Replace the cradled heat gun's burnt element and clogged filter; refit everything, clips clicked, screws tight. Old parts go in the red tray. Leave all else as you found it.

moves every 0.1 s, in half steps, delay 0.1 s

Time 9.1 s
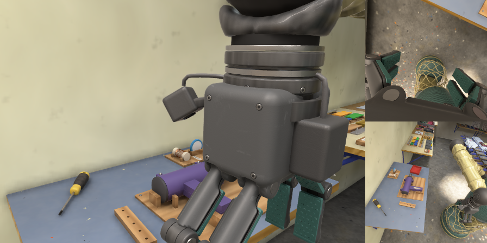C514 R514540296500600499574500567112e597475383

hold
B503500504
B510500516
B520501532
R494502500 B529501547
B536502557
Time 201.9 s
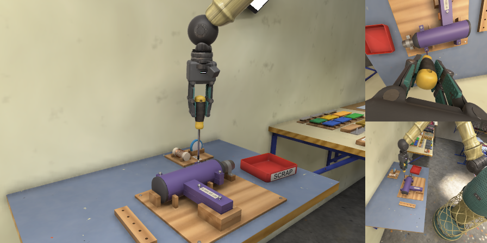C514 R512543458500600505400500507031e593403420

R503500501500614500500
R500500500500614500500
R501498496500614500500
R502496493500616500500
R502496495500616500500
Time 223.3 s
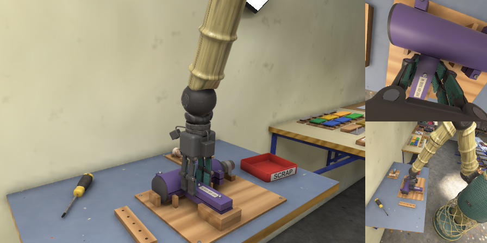C514 R509586418500600500579500561040e539421372

hold
hold
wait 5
R500494500
R500490500
R499488498
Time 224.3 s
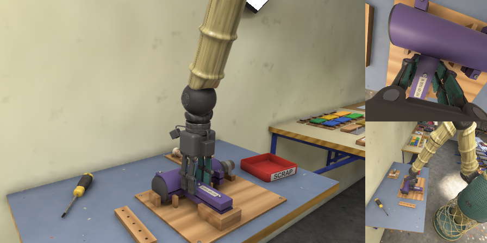C514 R509585419500600500579500561040e540420371

R499490498
hold
hold
hold
R500492500
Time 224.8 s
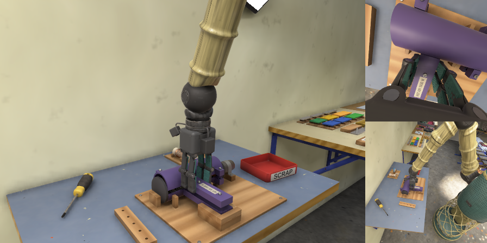C514 R509584418500600500579500561040e540419370

R499486498
R499474498
R501464502
R505450513500510500500
R510446528500526500500
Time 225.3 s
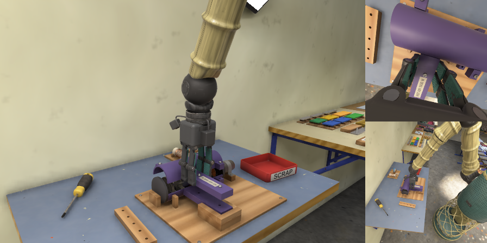C514 R509576420499600500581500559040e544416366

R521464558500550500500
R529488585499570498500
R531500599499582498500
R532500601500584500500
R533498599503584501500
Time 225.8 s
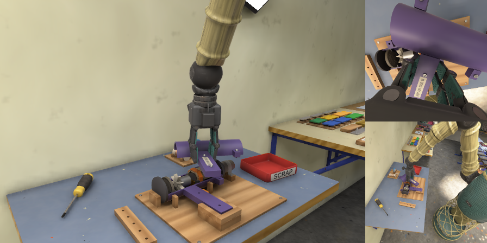C514 R516571441500600499600500500040e538420368

R535498598502584499500
R533500599502584499500
R531500599502584499500e450556533
R533500599502584499500e452562538
R533498599502584499500e459564545
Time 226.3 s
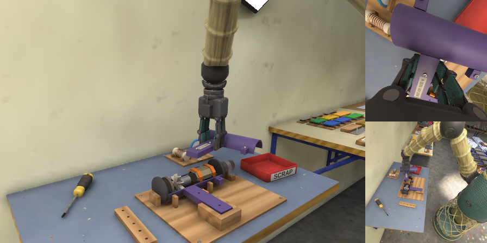C514 R525571468500600499570500428040e526434378

R531500599502584499500e464566549
R531500599501582502500e470568553
R533500599501582502500e478568557
R533498599502584499500
R533498599502586499500
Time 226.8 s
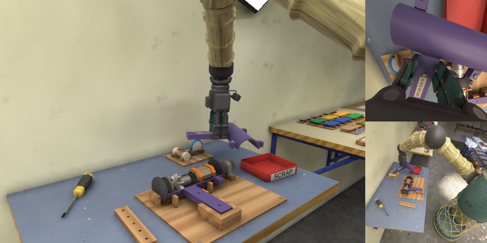C514 R534571496500600499499499400040e519453393

R533502597502584499500
R529510587503576501500
R525522576503566501500
R520544556503548501500e505564549
R513564536502532499500e500564540
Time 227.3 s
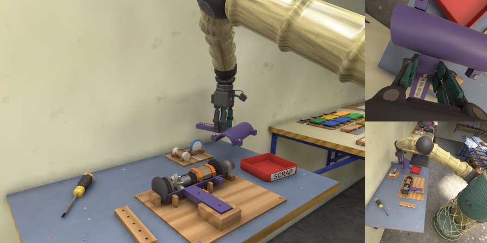C514 R541576518500600500438500421040e519471409

R506580517500516500500e498556530
R501584504e498550524
R499566496
R499540496
R501518496
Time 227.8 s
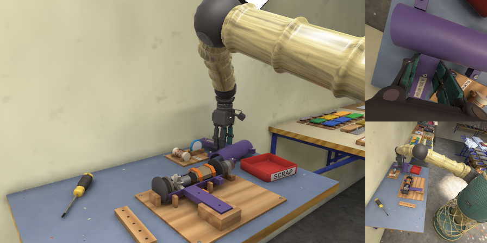C514 R541594520500600500433500426040e519483415

R501508497
hold
hold
hold
hold
hold
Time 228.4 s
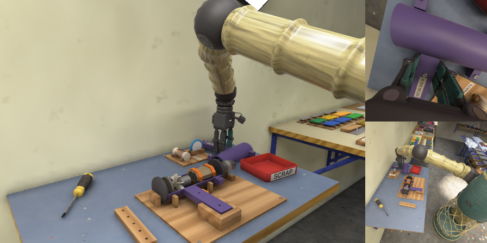C514 R542596520500600500433500426040e519483415

hold
R499496498
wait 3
R501500497
R501502497
R501506497
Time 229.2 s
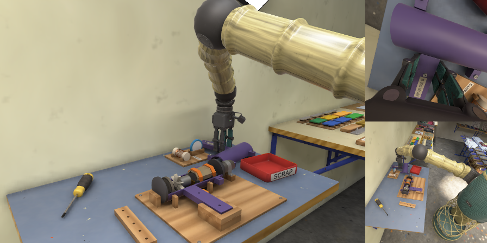C514 R542596520500600500433500426040e519483415

R501508497
R499508498
R499506498
R499506498
R500508500503500501500
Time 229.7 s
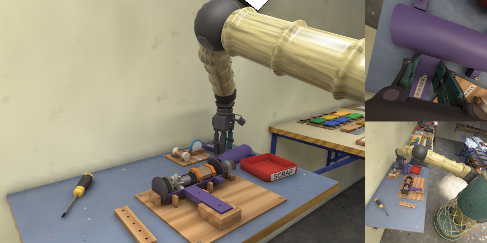C514 R542598520501600499433500426040e519485416

R500498500501500502500
R500498500503500501500
hold
hold
R499498498
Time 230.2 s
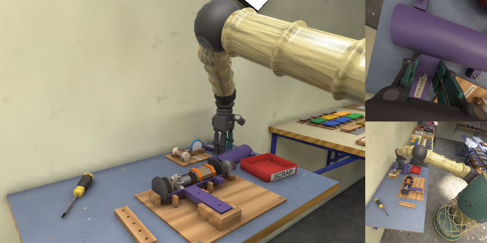C514 R542598520500600499433500426040e519484416

hold
R500500500503500501516
hold
hold
hold
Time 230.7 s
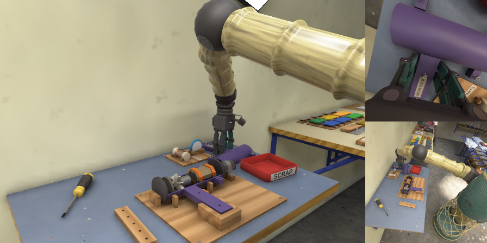C514 R542598520500600500433500426056e519484416

hold
hold
R499492498
R499484498
R499474498
R501462497
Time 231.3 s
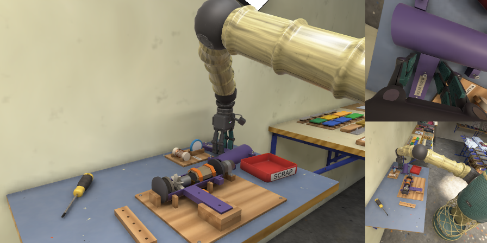C514 R542596520500600500433500426056e519482415

R501442497
R500424494500498500500
R493422479500490500500e492456467
R486434460499482498500e484454457
R476460439499470498500e480450445
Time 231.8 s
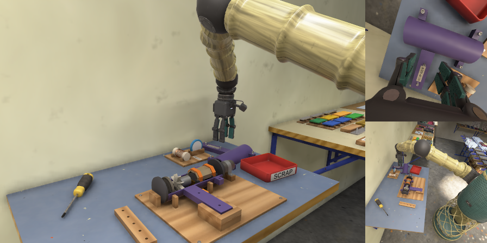C514 R541580517499600500437500423056e518471408

R468480422500460500506e480446437
R465494408500454500500
R463496403499452498500
R462498401499450498500
R463500403499450498500e488454432
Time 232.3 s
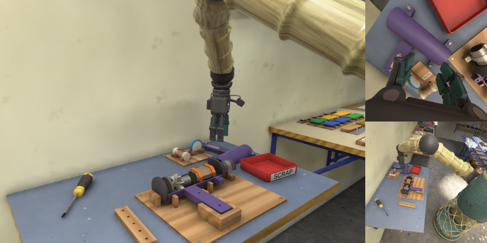C514 R532576495500600501471501404062e514456390

R464500405497450499500e491456433
R463500403497450499504e495456434
R461498403498450501500e500454434
R461498403500452500500e502456435
R464500405499452498500e505458437
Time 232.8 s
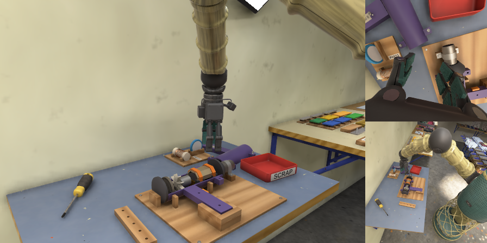C514 R522576469500600501518501402062e513443371

R464500405497452499500e508460440
R465500408497454499500e511464443
R468498418498458501500e511468449
R475500437498468501500e510476462
R483500459500478500500
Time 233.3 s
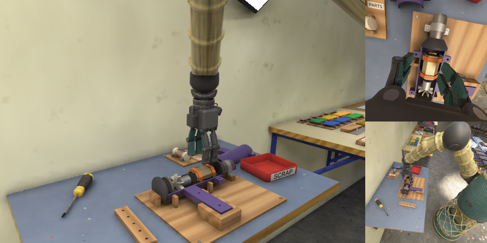C514 R513576445500600501556501417066e516435357

R493500479
hold
R500498500498500501500
hold
hold
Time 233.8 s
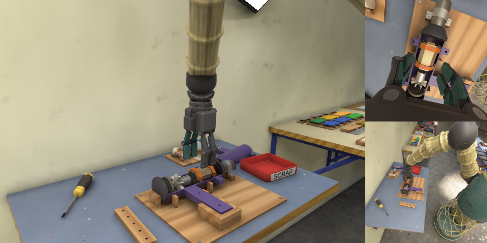C514 R512576441500600500562500422066e516433355

hold
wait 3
R500502500
R500502500
hold
hold
